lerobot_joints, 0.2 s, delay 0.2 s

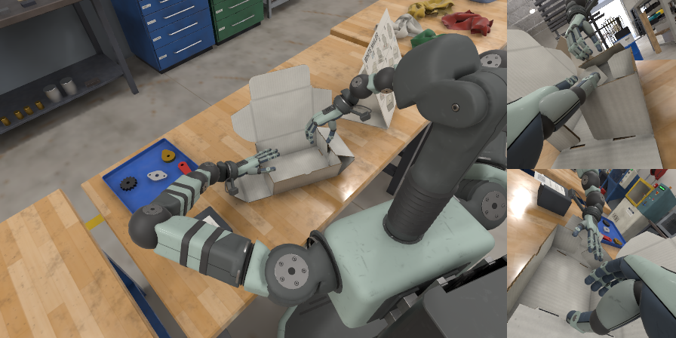R joints 134 35 36 102 6 -37 -68, 479 -85 124, -16 16 -97, 33 94 10, 40, tips 13 13 104, 18 66 105, 3 66 105, -11 68 102. L joints 103 54 51 99 -2 -38 -82, 474 112 37, -18 -54 -83, -41 80 -43, 41, tips 58 -74 72, 28 -123 78, 5 -132 82, -20 -124 78. Torso joints 617. Base. Camera -117 311 814, 62 -17 -76, -34 -94 -7
{"right_j1.pos": 134.4, "right_j2.pos": 34.5, "right_j3.pos": 36.4, "right_j4.pos": 102.3, "right_j5.pos": 5.8, "right_j6.pos": -37.5, "right_j7.pos": -67.6, "right_grip.pos": 50, "right_thumb_x.pos": 12.6, "right_thumb_y.pos": 13.0, "right_thumb_z.pos": 104.2, "right_index_x.pos": 17.5, "right_index_y.pos": 65.6, "right_index_z.pos": 105.3, "right_middle_x.pos": 3.2, "right_middle_y.pos": 66.3, "right_middle_z.pos": 105.4, "right_ring_x.pos": -10.7, "right_ring_y.pos": 67.7, "right_ring_z.pos": 102.2, "left_j1.pos": 103.1, "left_j2.pos": 53.9, "left_j3.pos": 51.2, "left_j4.pos": 99.2, "left_j5.pos": -1.6, "left_j6.pos": -37.6, "left_j7.pos": -81.8, "left_grip.pos": 51, "left_thumb_x.pos": 57.8, "left_thumb_y.pos": -73.7, "left_thumb_z.pos": 72.5, "left_index_x.pos": 28.5, "left_index_y.pos": -122.7, "left_index_z.pos": 78.5, "left_middle_x.pos": 5.0, "left_middle_y.pos": -132.0, "left_middle_z.pos": 82.0, "left_ring_x.pos": -19.8, "left_ring_y.pos": -124.1, "left_ring_z.pos": 78.1, "t1.pos": 616.9, "forward.pos": 0.0, "left.pos": 0.0, "turn_left.pos": 0.0}

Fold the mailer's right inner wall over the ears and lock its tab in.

{"right_j1.pos": 131.7, "right_j2.pos": 49.7, "right_j3.pos": 38.7, "right_j4.pos": 101.2, "right_j5.pos": 8.8, "right_j6.pos": -37.4, "right_j7.pos": -49.2, "right_grip.pos": 50, "right_thumb_x.pos": 12.8, "right_thumb_y.pos": 12.9, "right_thumb_z.pos": 104.3, "right_index_x.pos": 17.5, "right_index_y.pos": 66.0, "right_index_z.pos": 105.3, "right_middle_x.pos": 3.2, "right_middle_y.pos": 65.9, "right_middle_z.pos": 105.4, "right_ring_x.pos": -10.7, "right_ring_y.pos": 66.4, "right_ring_z.pos": 101.6, "left_j1.pos": 102.9, "left_j2.pos": 53.8, "left_j3.pos": 51.2, "left_j4.pos": 99.1, "left_j5.pos": -1.6, "left_j6.pos": -37.6, "left_j7.pos": -81.8, "left_grip.pos": 52, "left_thumb_x.pos": 58.0, "left_thumb_y.pos": -72.5, "left_thumb_z.pos": 74.2, "left_index_x.pos": 28.5, "left_index_y.pos": -122.6, "left_index_z.pos": 78.7, "left_middle_x.pos": 5.1, "left_middle_y.pos": -132.2, "left_middle_z.pos": 82.0, "left_ring_x.pos": -18.8, "left_ring_y.pos": -122.3, "left_ring_z.pos": 81.0, "t1.pos": 617.1, "forward.pos": -0.1, "left.pos": 0.0, "turn_left.pos": 0.0}
